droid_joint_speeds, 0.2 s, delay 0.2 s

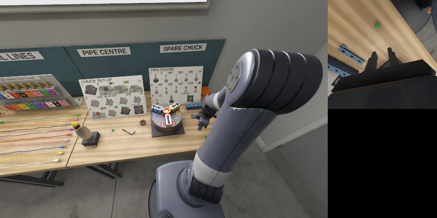R joints 22 21 114 1 45 97, 355 -115 98, 0 1 -100, -88 48 1, 32. Torso joints 538. Base. Head -5 50. Camera 17 146 699, 64 -6 -77, -9 -100 0

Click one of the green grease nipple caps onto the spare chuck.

[0.27, 0.26, 0.04, 0.00, -0.30, -0.27, 0.71, 0.000, 0.000, 0.000, 0.00, 0.00, 0.00]
